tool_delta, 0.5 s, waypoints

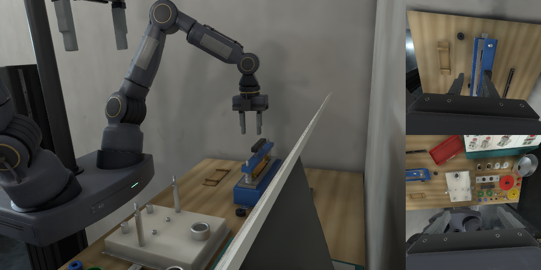R -181 -33 549, 0 100 0, -44 0 -90, 110. L 145 261 985, 0 100 0, 89 0 -45, 44. Base. Camera 445, -2 26 97, 100 7 0

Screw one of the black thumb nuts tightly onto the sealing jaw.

R500500500500500500500 L581451555500501500500 B500500500
